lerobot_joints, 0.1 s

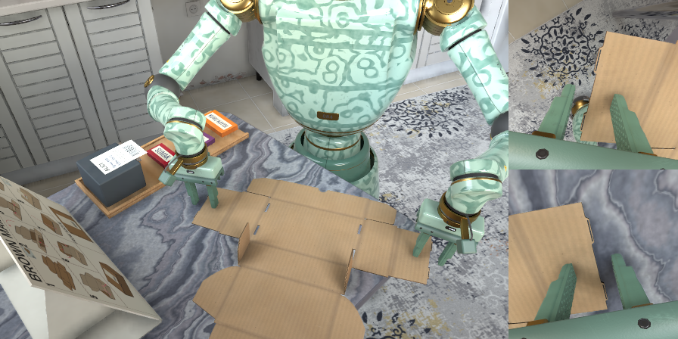R joints 51 38 -40 103 104 -131 94, 508 -232 14, 1 8 -100, -8 -99 -8, 40. L joints 53 37 -33 91 103 -126 69, 548 270 13, 1 -16 -99, -9 -98 16, 40. Torso joints 212. Base. Camera 1196 124 752, -72 -24 -65, -28 96 -5
{"right_j1.pos": 51.5, "right_j2.pos": 37.9, "right_j3.pos": -39.9, "right_j4.pos": 103.5, "right_j5.pos": 103.8, "right_j6.pos": -130.6, "right_j7.pos": 94.4, "right_grip.pos": 36, "left_j1.pos": 52.6, "left_j2.pos": 37.1, "left_j3.pos": -33.5, "left_j4.pos": 91.3, "left_j5.pos": 102.9, "left_j6.pos": -126.2, "left_j7.pos": 69.4, "left_grip.pos": 36, "t1.pos": 212.4, "forward.pos": 0.0, "left.pos": 0.0, "turn_left.pos": 0.0}

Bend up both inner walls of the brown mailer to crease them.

{"right_j1.pos": 51.2, "right_j2.pos": 37.8, "right_j3.pos": -39.9, "right_j4.pos": 103.5, "right_j5.pos": 103.5, "right_j6.pos": -130.4, "right_j7.pos": 94.2, "right_grip.pos": 36, "left_j1.pos": 52.7, "left_j2.pos": 37.0, "left_j3.pos": -33.5, "left_j4.pos": 91.1, "left_j5.pos": 102.8, "left_j6.pos": -126.2, "left_j7.pos": 69.5, "left_grip.pos": 36, "t1.pos": 212.3, "forward.pos": 0.0, "left.pos": 0.0, "turn_left.pos": 0.0}
